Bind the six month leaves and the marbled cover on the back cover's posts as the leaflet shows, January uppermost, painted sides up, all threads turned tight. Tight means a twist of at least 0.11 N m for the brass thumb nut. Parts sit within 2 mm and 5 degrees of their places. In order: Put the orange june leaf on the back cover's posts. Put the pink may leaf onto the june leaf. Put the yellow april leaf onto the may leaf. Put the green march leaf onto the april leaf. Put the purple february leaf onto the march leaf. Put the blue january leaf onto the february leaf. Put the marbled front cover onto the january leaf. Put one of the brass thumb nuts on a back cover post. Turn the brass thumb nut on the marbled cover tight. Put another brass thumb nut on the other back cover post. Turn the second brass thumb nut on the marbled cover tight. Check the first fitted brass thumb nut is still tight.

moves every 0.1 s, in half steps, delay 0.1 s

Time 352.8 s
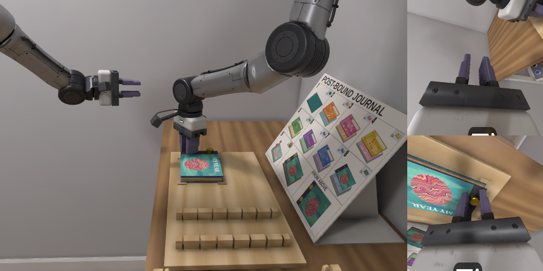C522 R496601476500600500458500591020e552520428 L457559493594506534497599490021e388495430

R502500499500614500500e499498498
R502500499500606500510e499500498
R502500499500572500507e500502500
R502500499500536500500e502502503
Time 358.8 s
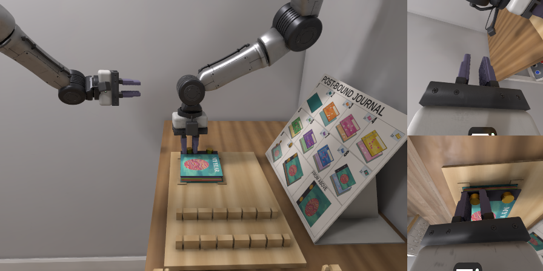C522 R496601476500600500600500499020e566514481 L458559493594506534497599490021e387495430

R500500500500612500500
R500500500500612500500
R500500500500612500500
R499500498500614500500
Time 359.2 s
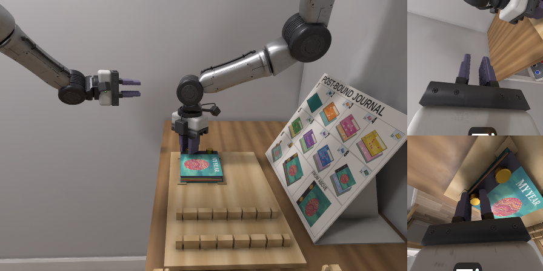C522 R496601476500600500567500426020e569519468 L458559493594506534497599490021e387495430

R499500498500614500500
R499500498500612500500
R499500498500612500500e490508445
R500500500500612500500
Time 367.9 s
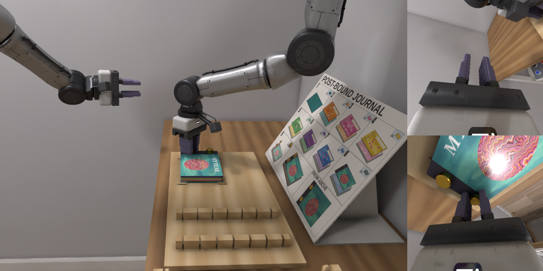C522 R496601476500600500428500431020e564522444 L458559493594506534497599490021e388495430

R499500498500612500500e469498448
R499500498500612500500
R500500500500610500500
R500500500500610500500
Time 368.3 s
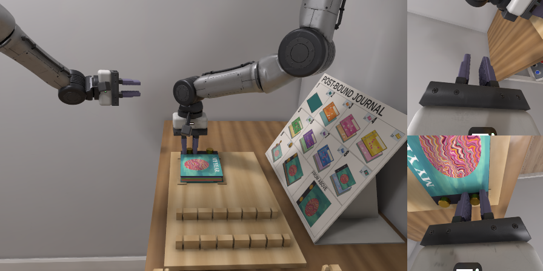C522 R496601476500600500401500516020e557521433 L457559493594506534497599490021e388495430

R500500500500612500500e464490464
R500500500500612500500e483494485
R500500500500612500500e495498497
R499500498500612500500e498500497
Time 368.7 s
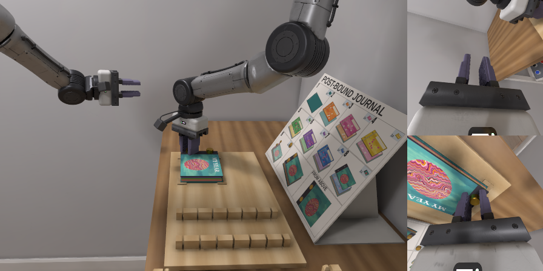C522 R496601476500600500436500577020e552520428 L457559493594506534497599490021e388495430

R499500498500606500500e498500497
R500500500500568500500
R500500500500526500500
hold
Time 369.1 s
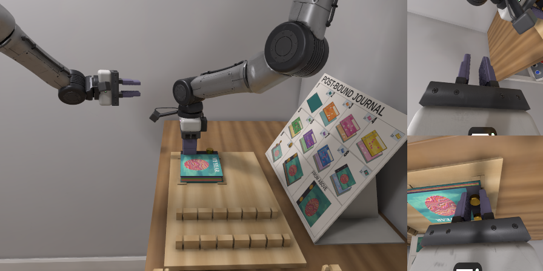C522 R496601476500600500492500600020e551520427 L458559493594506534497599490021e388495430

hold
R500500500500502500513
hold
R500500500500500500500
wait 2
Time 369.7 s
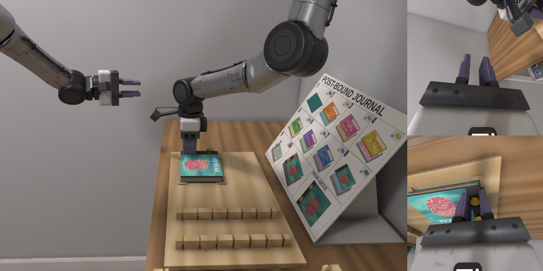C522 R496601476500600500492500600026e551520427 L458559493594506534497599490021e388495430

hold
R500498500
R503488500500490500500e514502502
R506476501500480500500e524504501
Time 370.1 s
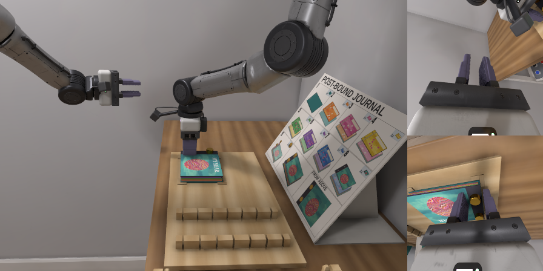C522 R496600476500600500490500599033e552520427 L457559493594506534497599490021e388495430

R514474502500472500500
R518476501500466500500
R524482501500464500500
R527490502500462500500
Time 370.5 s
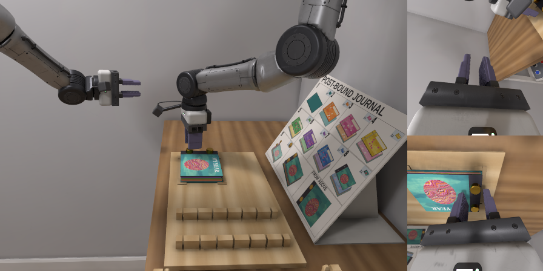C522 R500595476500600500463500593033e559521427 L458559493594506534497599490021e388495430

R528496503500462500500
R527498502500464500500
R527504502500464500500
R527510502500464500500e541504524
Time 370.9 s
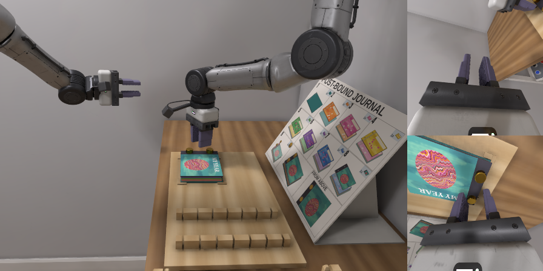C522 R505595476500600500442500581033e567522430 L458559493594506534497599490021e388495430

R527516502500464500500
R522520503500464500500
R516524500497470500500
R508524501500478500467
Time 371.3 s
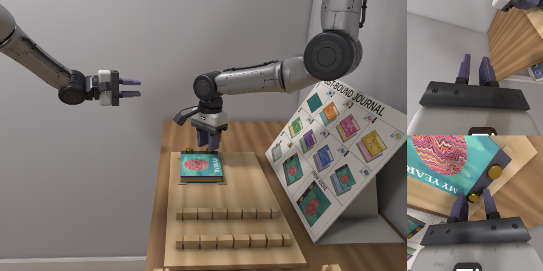C522 R510599477500600500423500564033e574522435 L458559493594506534497599490021e388495430

R503516500500488500500
hold
R498502501
hold
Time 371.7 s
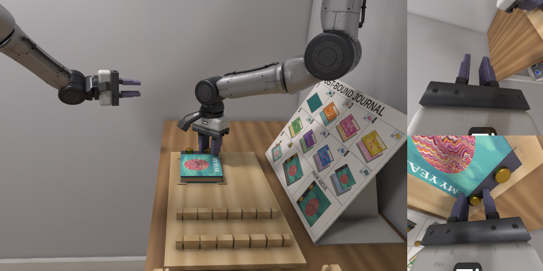C522 R511601477500600500420500560022e574522436 L458559493594506534497599490021e388495430

R500500500
hold
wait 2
R500500500500540500500
R500500500500580500500
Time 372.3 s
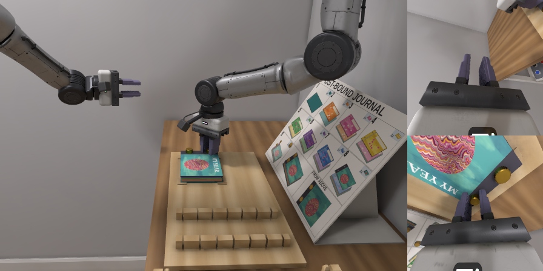C522 R511601477500600500421500562020e572522435 L458559493594506534497599490021e388495430

R499500498500598500500e461494450
R500500500500594500500
R500500500500560500500
R500500500502524499500
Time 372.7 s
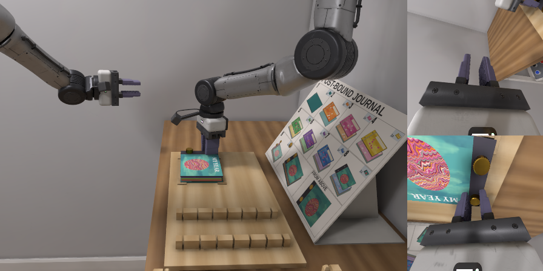C522 R511601477500600499476501597020e565521426 L458559493594506534497599490021e388495430

hold
hold
R500500500500500500514
hold
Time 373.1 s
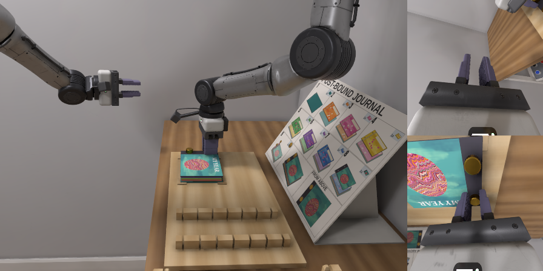C522 R511601477500600500480500598020e564521425 L458559493594506534497599490021e388495430

hold
hold
R500498500
R500484500
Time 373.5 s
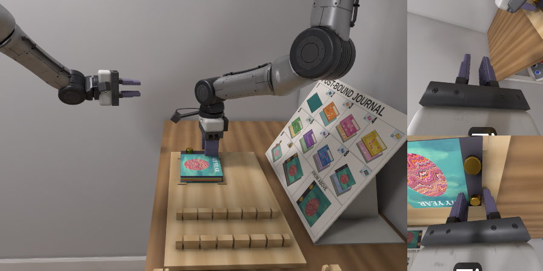C522 R511601477500600500480500598034e564521425 L458559493594506534497599490021e388495430

R500466500
R502442503
R506422508502500503500e524498482
R511410517510500510500e537496479
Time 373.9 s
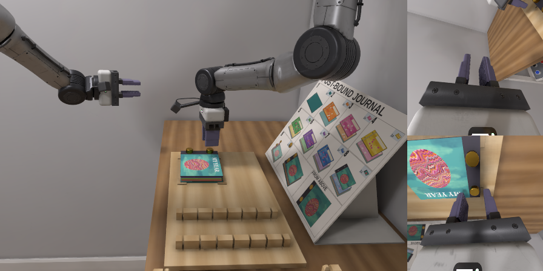C522 R511589478499600501480499598034e567521422 L457559493594506534497599490021e388495430

R517406528516500518500e544496475
R521416537520500522500e550494479
R525428544524500524500e553494489
R526446543520500520500
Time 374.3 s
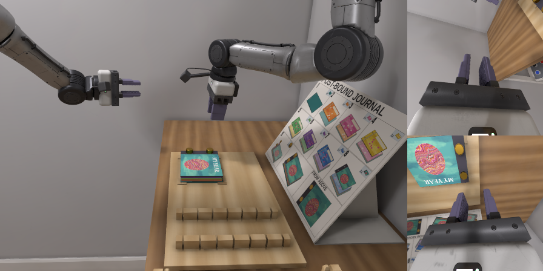C522 R515571485484598515482482597034e577519417 L458559493594506534497599490021e388495430

R525464539514500515500
R514482525
hold
hold
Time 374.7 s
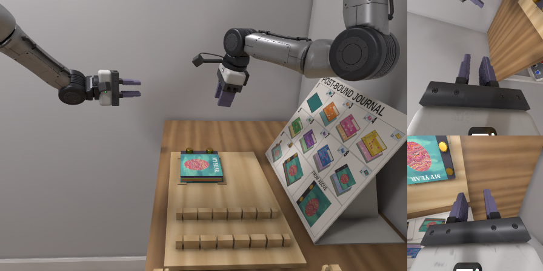C522 R518566490478595521483475595034e582519418 L458559493594506534497599490021e388495430

R500500500
hold
hold
hold
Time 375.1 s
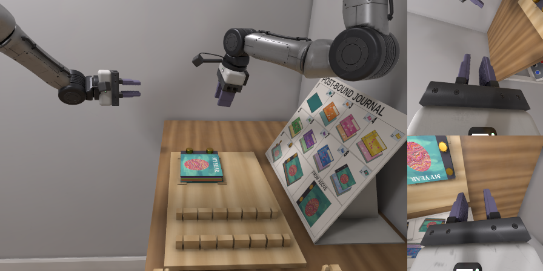C522 R518566490478595521483475595034e582519418 L458559493594506534497599490021e388495430

hold
hold
hold
hold
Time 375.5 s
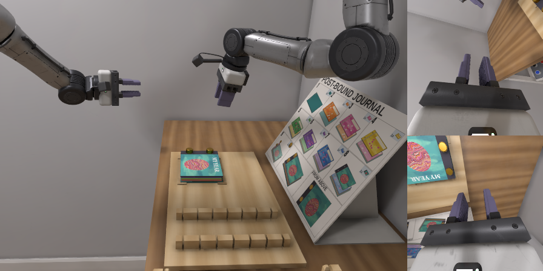C522 R518566490478595521483475595034e582519418 L458559493594506534497599490021e388495430

done
